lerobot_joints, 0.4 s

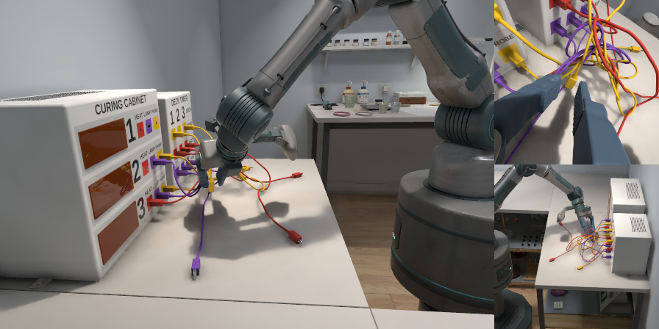R joints -48 39 96 -58 59 -54, 559 318 64, 56 -45 -69, -64 -77 -2, 24. Torso joints 38. Base. Camera 164 904 314, 45 -84 -30, -88 -47 -3
{"j1.pos": -47.9, "j2.pos": 38.9, "j3.pos": 96.2, "j4.pos": -57.5, "j5.pos": 58.7, "j6.pos": -54.0, "grip.pos": 27, "t1.pos": 38.0, "forward.pos": 0.0, "left.pos": 0.0, "turn_left.pos": 0.0}

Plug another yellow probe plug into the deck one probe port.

{"j1.pos": -47.3, "j2.pos": 42.3, "j3.pos": 92.7, "j4.pos": -56.4, "j5.pos": 62.4, "j6.pos": -47.9, "grip.pos": 27, "t1.pos": 37.9, "forward.pos": 0.2, "left.pos": 0.1, "turn_left.pos": 0.0}
